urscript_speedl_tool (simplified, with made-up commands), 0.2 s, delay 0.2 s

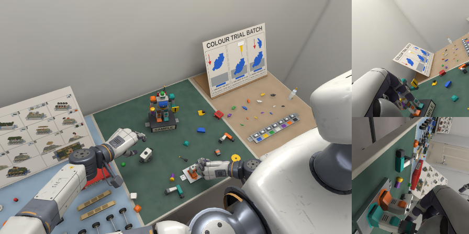R 147 886 453, -44 51 74, -86 0 -51, 6, tips 14 31 124, 16 59 125, 7 45 63, -10 43 56, -21 41 51. L -92 728 434, 32 86 38, -55 50 -67, 22, tips 15 -21 124, 15 -73 126, 6 -44 74, -10 -40 66, -21 -39 59. Base. Camera 960, 4 79 61, 100 -5 0

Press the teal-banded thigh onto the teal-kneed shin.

right: speedl(in_tool([-0.005, 0.001, -0.003, 0.00, 0.00, 0.00]), a=5)
right: rq_move(255)
right: set_thumb([-0.006, -0.024, 0.021])
right: set_index([-0.007, 0.020, 0.020])
right: set_middle([0.000, 0.000, 0.000])
right: set_ring([0.000, 0.000, 0.000])
right: set_little([-0.002, 0.005, -0.005])
left: speedl(in_tool([0.000, 0.000, 0.000, 0.00, 0.00, 0.00]), a=5)
left: rq_move(195)
left: set_thumb([0.000, 0.000, 0.000])
left: set_index([0.000, 0.000, 0.000])
left: set_middle([0.000, 0.000, 0.000])
left: set_ring([0.000, 0.000, 0.000])
left: set_little([0.000, 0.000, 0.000])
set_base([0.000, 0.000, 0.00])
